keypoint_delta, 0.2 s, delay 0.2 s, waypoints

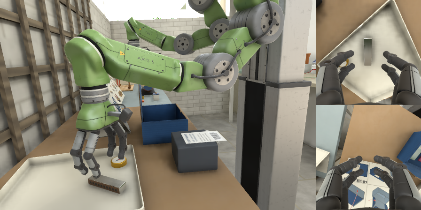R -124 95 1115, 0 100 0, 50 0 -87, 26, tips 18 -21 147, 18 21 146, -18 21 146, -18 -21 146. L -143 238 433, 0 100 1, -46 0 -89, 68, tips 18 42 147, 18 -42 147, -18 -43 146, -18 43 147. Base. Camera 1112, -1 24 97, 100 5 0

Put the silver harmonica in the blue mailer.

R500500500504500497499500504t500500500i500500500m500500500r500500500 L500520500512500524488500476t500488500i500514499m500514499r500486499 B500500500
